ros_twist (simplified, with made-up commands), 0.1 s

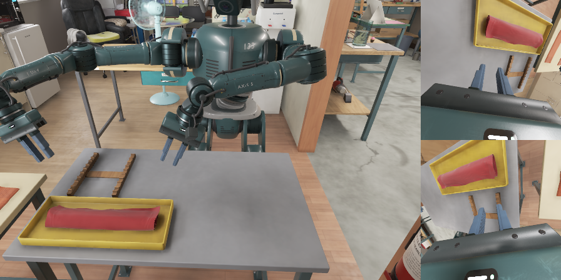R 499 -516 151, 11 42 -90, 8 -91 -41, 26. L 487 -158 152, 14 -40 -90, -3 -91 40, 26. Base. Camera 1064 -5 595, -84 -6 -55, -7 100 0

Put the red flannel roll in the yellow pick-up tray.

finished: true
